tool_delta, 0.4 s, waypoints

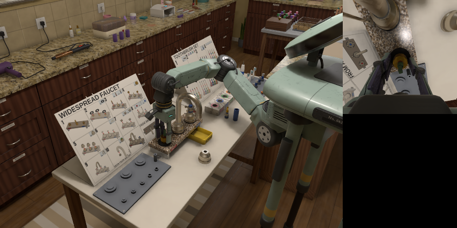R -28 722 967, 0 100 0, 63 0 -78, 44. Base. Camera 1664, 0 54 84, 100 0 0

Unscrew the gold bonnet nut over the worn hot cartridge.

R500500500500500597500 B500500500
